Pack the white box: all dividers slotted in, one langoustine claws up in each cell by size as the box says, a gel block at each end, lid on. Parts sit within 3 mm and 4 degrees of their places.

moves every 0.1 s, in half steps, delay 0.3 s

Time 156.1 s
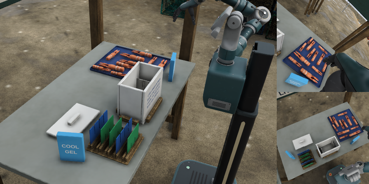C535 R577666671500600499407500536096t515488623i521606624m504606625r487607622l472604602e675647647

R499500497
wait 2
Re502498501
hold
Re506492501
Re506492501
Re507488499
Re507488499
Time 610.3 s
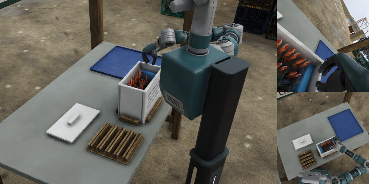C535 R528704613512597523416497554018t515530625i524564625m507562626r490540566l478539559e626650595

R498498495501498503500m500501500
R497498489500494509500
R494496478500488516500
R492494468498482524500
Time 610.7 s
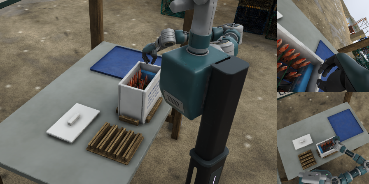C535 R528704613511597523415497553013t515533624i524561625m507560625r490540566l478539559e626650595

R490496465499478527500
R489508466496482523500
R489518471498488515500
R491524479
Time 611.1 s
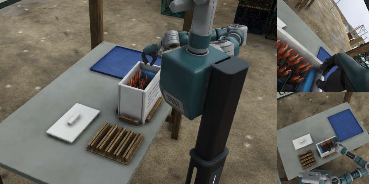C535 R526703608495597522411485544014t515532625i524561625m507562625r490540566l478539559e633650592

R494518485
Re499494502
R498502495
R499500497
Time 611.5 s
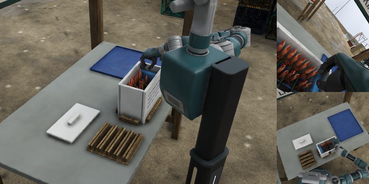C535 R524708604487597521410479539014t515532625i524561625m507562625r490540566l478539559e634652591

hold
hold
R501508498
R501520498
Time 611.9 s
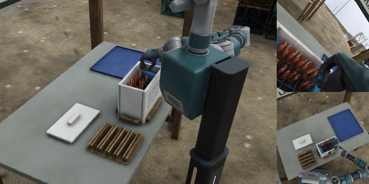C535 R524708604487597521410479539014t515532625i524561625m507562625r490540566l478539559e634651591

R501534498501500503500
R501542498
R501542498
R501538498502498501500
R499530497
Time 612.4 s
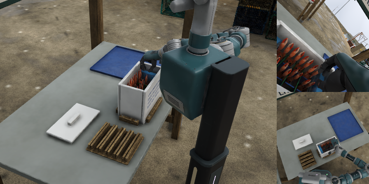C535 R524713604486597521411479539014t515533625i524561625m507562625r490540566l478539559e634654591

R499526497
R499520497
R499516497
R499510497
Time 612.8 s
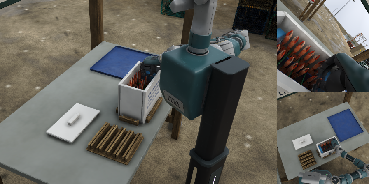C535 R524721604485597522410478538014t515532625i524561625m507562625r490540566l478539559e633657590

hold
hold
hold
hold
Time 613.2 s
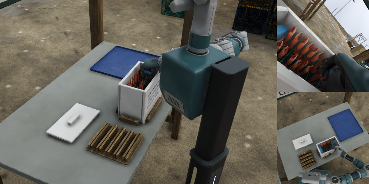C535 R524723604485597522410478538014t515532625i524561625m507562625r490540566l478539559e633658590

hold
R499496497
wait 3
Rt500503500i500497500m500498500
Rt500505500i500495500m500495500
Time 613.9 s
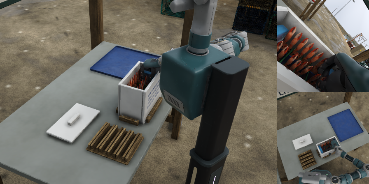C535 R524723604485597522410478538014t515533625i524561625m507562625r490540566l478539559e633658590

Rt500505500i500495500
Rt500505500i500495500m500495500
Rt500503499i500499500m500499500
Rt500507497i499497498m499498498r500501499l501500499
Rt501509497m499497498r500500497l501500497
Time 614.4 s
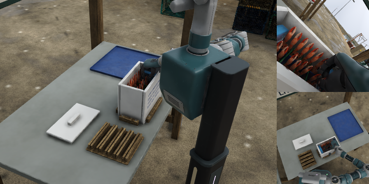C535 R524723604485596522410478538007t515535625i524557626m507558626r490540566l478539559e633658590

Ri499496498m500496498
Ri499496499r500500497l500500497
Rr500500497
Rl500501498
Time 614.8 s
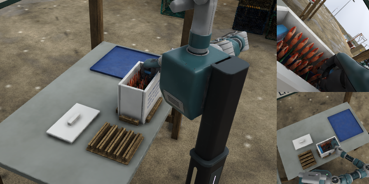C535 R524723604485597522410478538006t515537624i524557625m506558625r491540563l479539557e633658590

Rr500500497l501501498
hold
R499496497t500508498r499501498l500501498
hold
R499494497
R498496495m499496499r500502499
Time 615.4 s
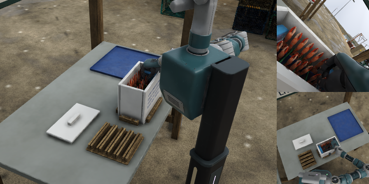C535 R524723604485597522410478538006t515537624i523557625m507558625r491540559l479540553e633658590

R499496493
R498498492
R499500493
R498502495
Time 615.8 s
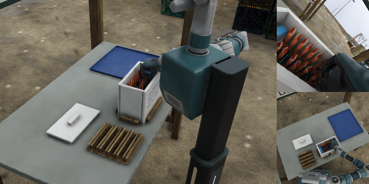C535 R524722604485597522410478538006t515537625i523557625m506557625r490542557l479541552e633658590

R500502496
R499502497
hold
R499500497
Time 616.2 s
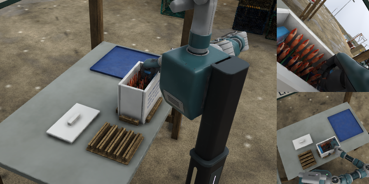C535 R524722603485597522410478538006t515537625i523557625m506557625r490542557l479541552e633658590

hold
hold
Rt500504498i500498499m500498499
Rt500499500i500499500m500499500
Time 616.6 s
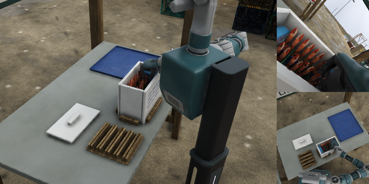C535 R524723603485596522410478538006t515537625i523557625m506557625r490542557l479541552e633658590

Ri500501500m500501500
Rt500499500i500502500m500502500
Rt500498500i500503500m500503500
hold
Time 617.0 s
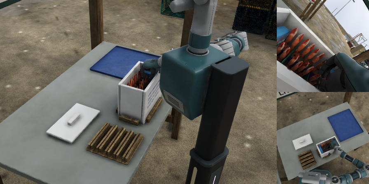C535 R524723603485597522410478538008t515535625i524557625m506558626r490542557l479541552e633658590

hold
Rm500501500
hold
hold
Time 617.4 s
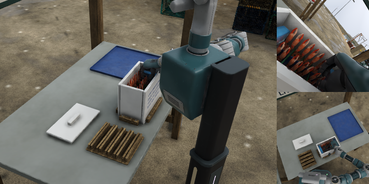C535 R524723603485597522410478538012t515533625i524560625m506560626r490542557l479541552e633658590

R499488497
R500474496
R498456492499500502500
R495450484t500499500r500500501l500500501
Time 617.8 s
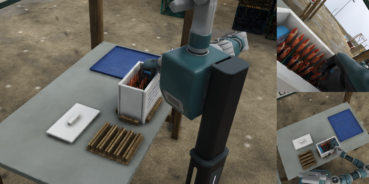C535 R524722603485597522410478538013t515533625i524560625m506561626r490542557l479541552e633658590

R488462468495500504500t500500499m500499500r500499504l500498502
R480484450493498505500l501497503
R478498449493498505500t500501500r500500504l501498503
R484500459495498504500r500501503
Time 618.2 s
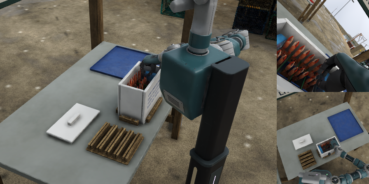C535 R523714600484597520411477539013t515533625i524560625m506561626r490542559l478540553e633656590

R490498476r500500502l500501504
R497498489499500502500r500500502
hold
Rr500499501
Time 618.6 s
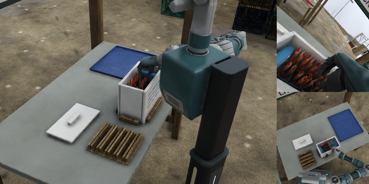C535 R519713592481597516411476538012t515534625i524560625m506560626r490542563l479539558e631658591

Rr500499501
R499504497
R499512497r500499501
R497522496
R497528498e495504502
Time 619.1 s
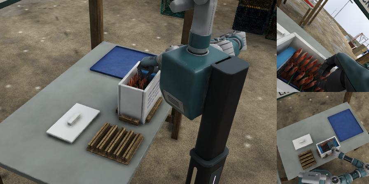C535 R519714592480597516411475539012t515534625i524560625m506560626r490541565l479539559e631658591

R497528498e495504502
R498524499e498506499
R500522496
R499516497
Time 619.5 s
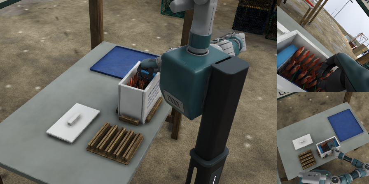C535 R519719592480597516411476539012t515534625i524560625m506560626r490540566l479539559e630660591

R499512497
hold
hold
hold
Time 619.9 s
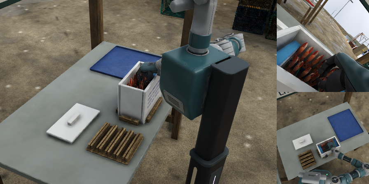C535 R519723592480597516411476539012t515534625i524560625m506560626r490540566l479539559e629662591

Rt500506500i500495500m500495500
hold
Rt500506500i500494500m500494500
Rt500504498i500498499m500498498
Rt501509496i499497498m500496497r500500498l500500498
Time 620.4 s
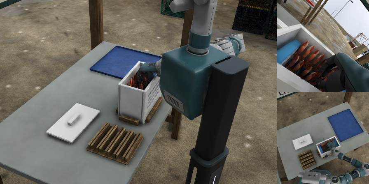C535 R519723592480597516411476539008t515536625i524558626m506558626r490540566l479539559e629662591

Ri499497498r500500497
Rt501509497r500500497l501500497
Ri499496499r500500497
Rr500500497l501501498
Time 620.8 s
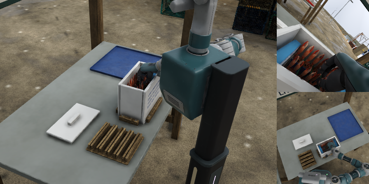C535 R519723592480597516411476539006t515536624i524557625m506557625r490540564l479539558e629662591

Rr500500497l500500498
hold
Rr500501498l500500498
R499498497
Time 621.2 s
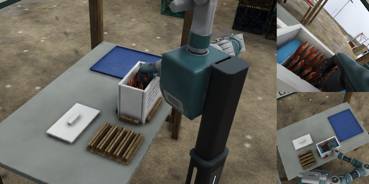C535 R519723592480597516411476539006t515536624i523557625m507557625r491540561l479540555e629662591

R499496497
R499494497r499501499l500501499
R501494498
R502496501
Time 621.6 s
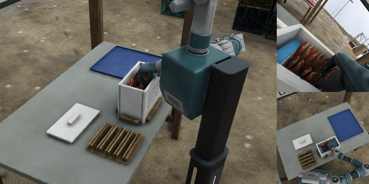C535 R519723592480597516411476539006t515536624i523557625m507557625r491541559l479540553e629662591

R503498502
hold
R502500501
R500502500
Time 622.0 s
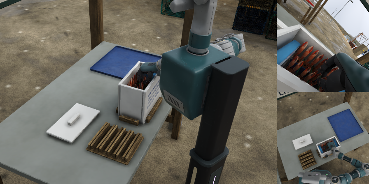C535 R519722593480597516411476539006t515536624i523557625m507557625r490541558l478541553e630661591

R501504498
hold
hold
hold
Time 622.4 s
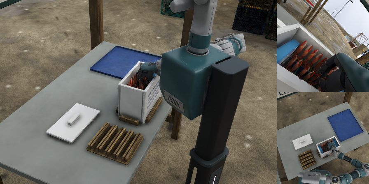C535 R519723593480597516411476539006t515536624i523557625m507557625r490541558l478541553e630661591

Rt500504499i500498499m500498499
Rt499500500i500499500m500499500
Rt500499500i500501500m500501500
Rt500499500i500502500m500502500
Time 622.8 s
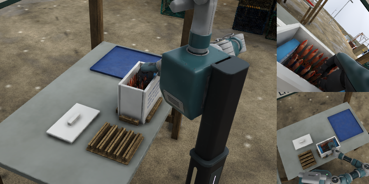C535 R519723593480597516411476539006t515536624i523557625m507557625r490541558l478541553e630661591

Rt500499500i500503500m500502500
hold
Rm500501500r500500501l500500501
Rr500500503l500499504
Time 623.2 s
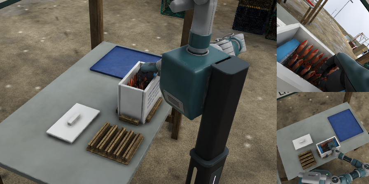C535 R519723593480597516411476539009t515534625i524558625m507559625r490541558l478541553e630661591

Rr500500504
Rr500500504l500500503
Rr500500503l500500502
hold
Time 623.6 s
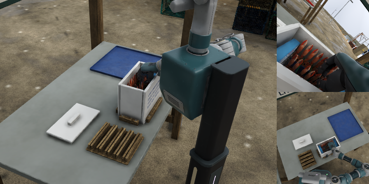C535 R519723593480597516411476539011t515534625i524560626m507560626r490541560l478540555e630661591

Rr500500502l501500501
R499498497l501500501
R499488497
R499474497r500499501l500499501
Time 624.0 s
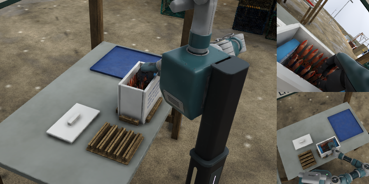C535 R519723593480597516411476539011t515534625i524560626m507560626r490541564l478540558e630661591

R498456495
R497446489498504499500r500499501
R489456471495516497500
R482476454491528495500
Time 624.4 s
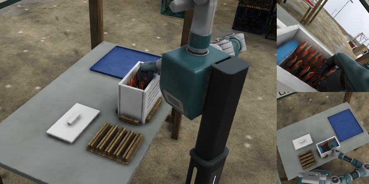C535 R519720593480597516411476539011t515534625i524560626m507560626r490541565l478539559e631659591

R481492453491528495500
R487496465495522497500
R495498481
hold
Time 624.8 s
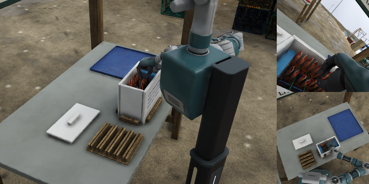C535 R517712586485598514417480553011t515534625i524560626m507560626r490540566l478539559e623662593

hold
hold
hold
R499504497500508500500
